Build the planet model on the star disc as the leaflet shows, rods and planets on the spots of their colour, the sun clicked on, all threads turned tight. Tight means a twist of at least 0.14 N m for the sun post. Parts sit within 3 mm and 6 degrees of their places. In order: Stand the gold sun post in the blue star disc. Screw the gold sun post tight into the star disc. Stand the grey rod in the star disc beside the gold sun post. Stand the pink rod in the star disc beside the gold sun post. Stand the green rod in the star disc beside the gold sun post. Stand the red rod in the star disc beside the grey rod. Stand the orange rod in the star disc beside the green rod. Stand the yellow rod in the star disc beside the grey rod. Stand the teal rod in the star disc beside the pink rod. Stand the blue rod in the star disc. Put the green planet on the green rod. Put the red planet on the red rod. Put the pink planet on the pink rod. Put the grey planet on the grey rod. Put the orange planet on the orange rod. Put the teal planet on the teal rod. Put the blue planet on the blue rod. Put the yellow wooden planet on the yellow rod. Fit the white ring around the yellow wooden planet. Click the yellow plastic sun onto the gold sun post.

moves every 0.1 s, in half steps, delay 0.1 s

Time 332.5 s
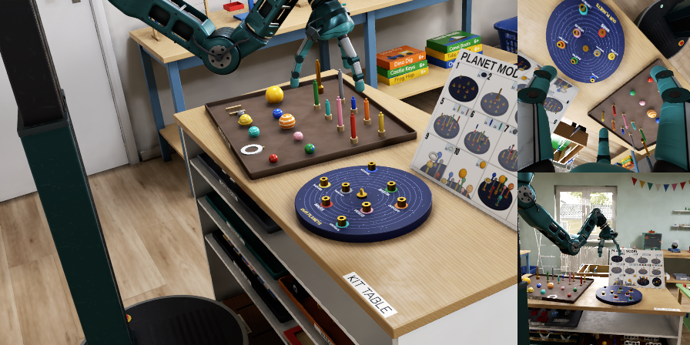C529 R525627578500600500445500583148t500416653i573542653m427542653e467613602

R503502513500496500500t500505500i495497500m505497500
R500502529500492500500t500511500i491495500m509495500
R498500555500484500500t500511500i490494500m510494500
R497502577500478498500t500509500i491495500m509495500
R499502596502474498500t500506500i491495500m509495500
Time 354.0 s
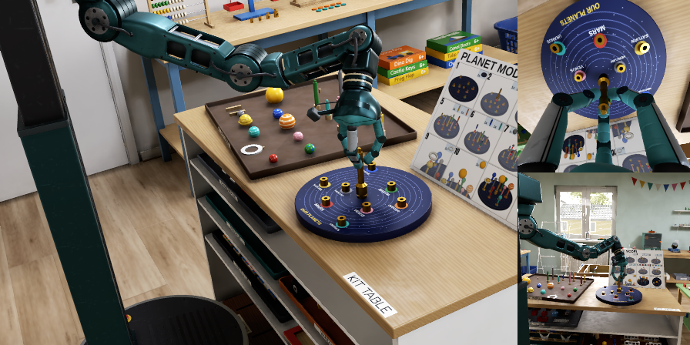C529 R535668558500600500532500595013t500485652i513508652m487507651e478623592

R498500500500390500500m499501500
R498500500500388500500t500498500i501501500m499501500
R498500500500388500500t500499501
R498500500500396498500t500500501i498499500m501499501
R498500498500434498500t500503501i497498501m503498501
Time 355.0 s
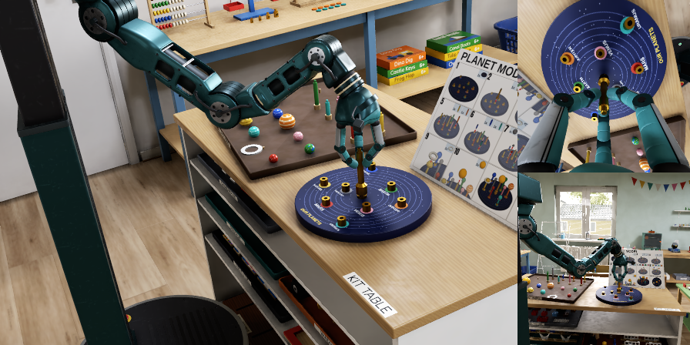C529 R535668557500600500418500558012t500486653i513507653m488507653e466641589

Rt500525484i469482475m531482475
R500498500500508500500t500523486i471483477m529483477
R500498502500546500500t500523485i470483475m530482475
R500498502500586500500
R500498502500608500500
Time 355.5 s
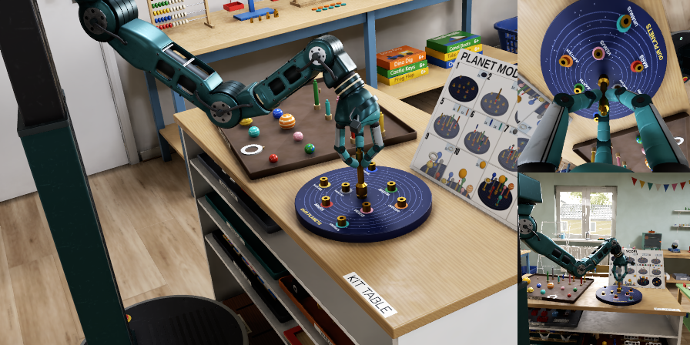C529 R535668557500600500427500568007t500488651i510506652m489506652e467640590

R500498502500612500500
R502498502500614502500t500524484i469482474m531482473
R502498502500610502500
R502496500498596502500i469482473m532482473
R502496500498582502500
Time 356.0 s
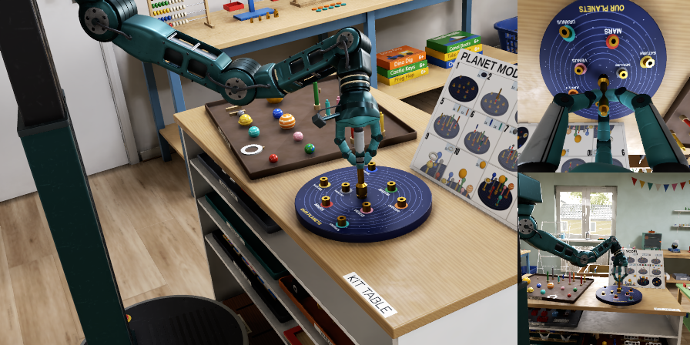C529 R535668557500600501517499599007t500488651i510506652m489506651e476627592

R502498500500572500500t500525484i468482472m532481472
R500496500500548500500
hold
R502496500500504500500
hold
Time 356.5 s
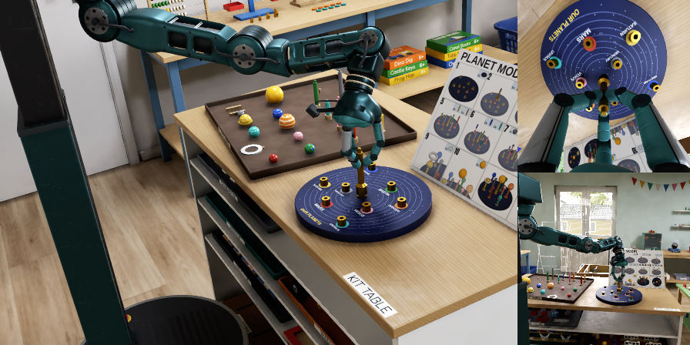C529 R535668557500600500563500578007t500489651i510506651m490506651e483610590

Rt500521487i472484478m528484478
Rt500509495i487493492m513492492
R502494500500498500500t500499500i500500501m500500501
R502496500500478500500t500499500i501500500m499500500
R500498500500450500500t500499499i501501499m499501499
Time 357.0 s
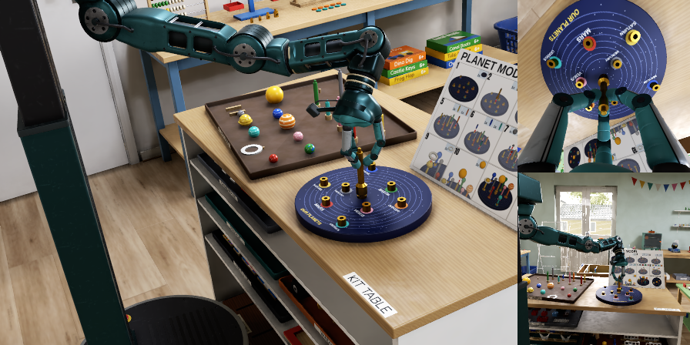C529 R535668557500600500562500579011t500486652i512507653m488507653e483610590

R498500502500434500500t500499499i501500498m498501499
R498502502500420500500t500498500i502501499m497502500
R500502500500402500500t500497500
R498502500500390500500t500498500
R498500500500388500500i501501500m499501500
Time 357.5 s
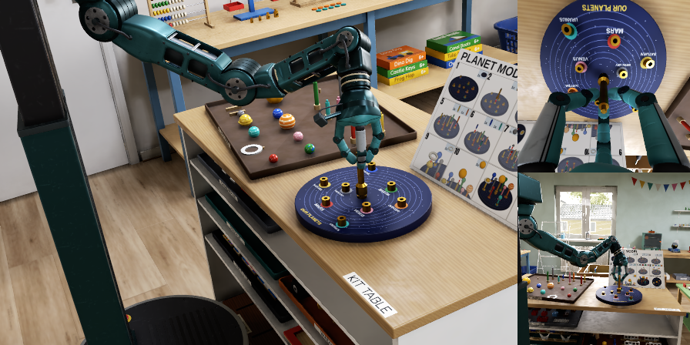C529 R535668558500600500493500600017t500483651i514508652m486508652e475629593

R498500500500388500500i502501500m499501500
R498500500500388498500t500498501i501501501
R498500498498418498500t500502501i497498501m503498501
R500500498500462498500t500503501i497498501
R500500500500490500500t500504500i496497500m504498500
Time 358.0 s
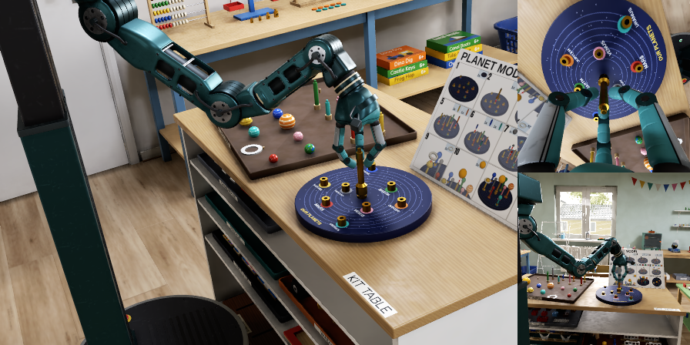C529 R535668557500600499419501559017t500483652i515508653m486508653e466641590

Rt500505500i496497499m504498499
Rt500503499i495497498m505497498
Rt500512493i483490489m518490489
Rt500521486i472484477m529483477
R500500500t500524484i469482473m532482473
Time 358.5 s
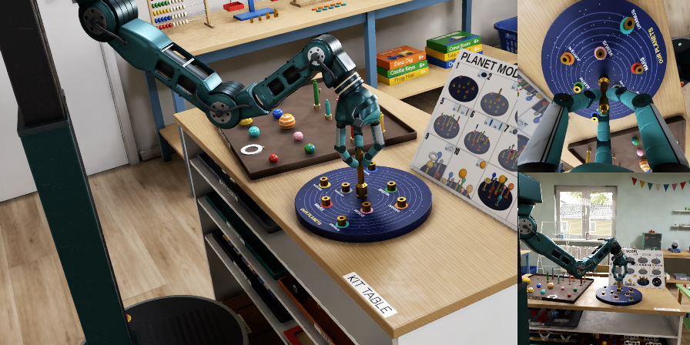C529 R535668557500600500418500558008t500488651i511506652m489506652e466641589

R500498500500528500500t500524484i468482473m532481472
R500498500502572500500t500525483i468481472m533481471
R500498500500602500500
R500498502500612500500
R500498502500614500500
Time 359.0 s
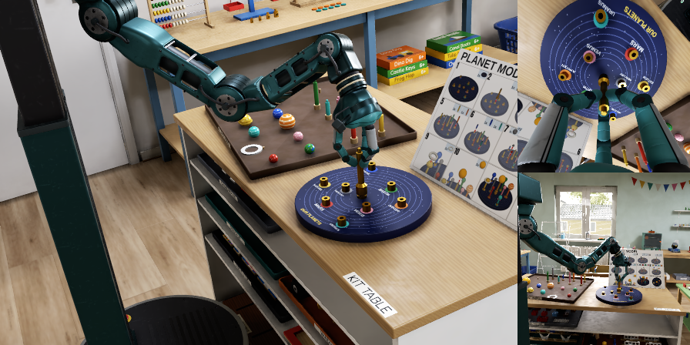C529 R535668557500600500459500591007t500489651i510506651m490506651e469638592

R500498502500612500500
R500498500498602502500
R500498500500586502500
R502498500500574500500
R500496500500556500500t500514492i480488487m520488486
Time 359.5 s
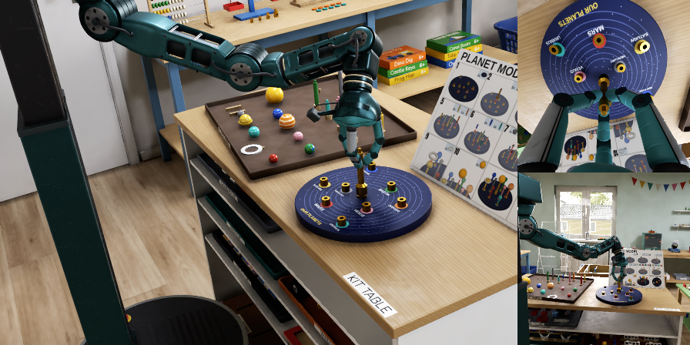C529 R535668557500600500547500588007t500489651i510506651m490506651e479621592

R500496500500530500500t500501499i498499499m502499499
R500496500500496500500t500499500i501500500m499500500
R500496500500462500500t500499500i501501500m499501500
R500498502500438500500t500499499i501500499m499501499
R500502502500424500500t500498499i501501499m498501499
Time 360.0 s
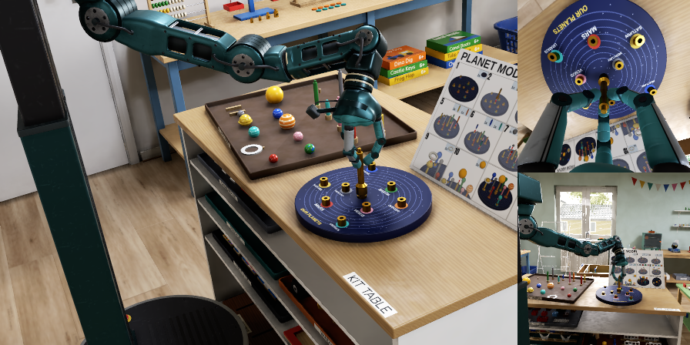C529 R535667557500600500548500588012t500486651i513508652m488507652e481616591

R500502502500408500500
R500502500500396500500
R498500500500390500500
R498500500500388500500i501501500m499501500
R498500498500388500500t500499501i502501501m498501501
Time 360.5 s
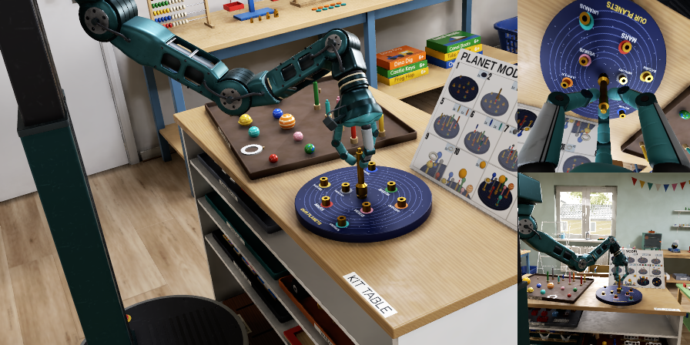C529 R535668558500600500462499592015t500484650i514508651m486508651e472635593

R498500498498402498500t500499502i499499501m501499501
R498500498500442498500t500501502i498499501m502499501
Rt500503501i496498500m503498500
R500500500500498500500t500504500i496498500m504498500
Rt500503500i498499500m502499500
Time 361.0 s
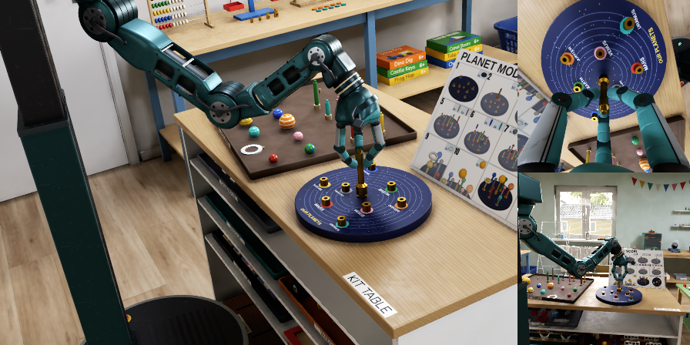C529 R535668557500600500418500558013t500485652i513507652m487508652e466641589

Rt500508496i489494494m511494494
Rt500515491i480488486m520488486
Rt500518488i476486482m524486482
R500500502500514500500t500518489m524486482
R500498502500554500500t500519489i475486481m526485481
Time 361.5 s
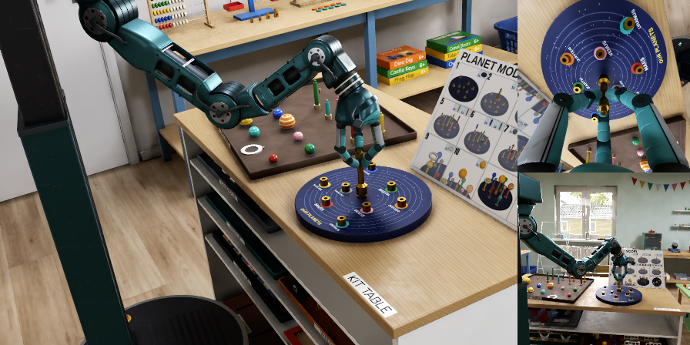C529 R535668557500600500419500559008t500488651i510506651m489506651e466641589

R500498502502592500500t500520488i474485480m526485480
R500498502500610500500t500522486i472484477m529483477
R502498502500614500500t500524484i469482473m532482473
R502498502500614502500t500525483i468482472m533481472
R502498500498608502500
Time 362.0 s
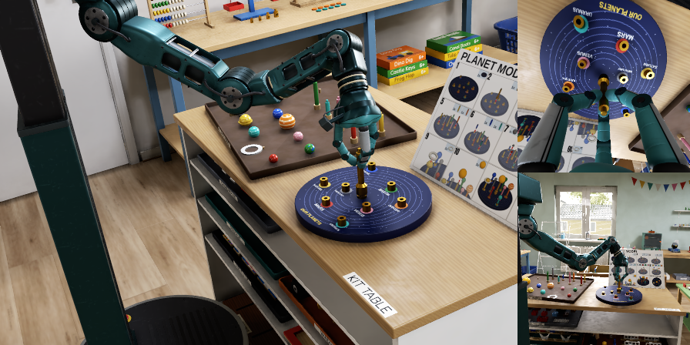C529 R535668557501600501491499600007t500488651i510506651m489506651e472634593

R502498500498592502500
R502498500500578500500
R502498500500568500500t500519488i475485480m526485480
R502496500500544500500t500507497i491495495m510494495
R502494500500512500500t500499500i501500500m499500500
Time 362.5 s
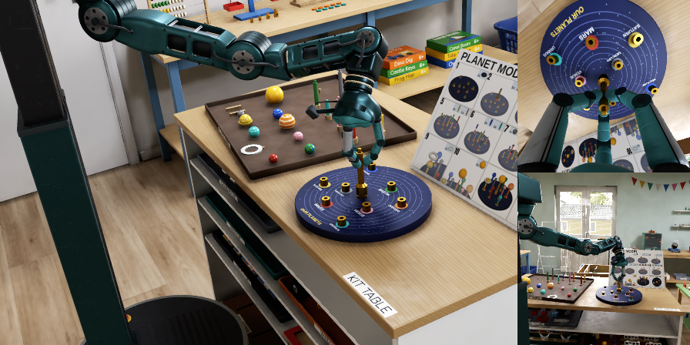C529 R535668557500600500561500579007t500488651i510506651m489506651e482614591

R502496500500474500500t500499500
R500498500500446500500t500499499i501500499m499501499
R500500500500432500500t500499499i501500499m498501499
R500500502500416500500t500499499m498501500
R500502502500400500500
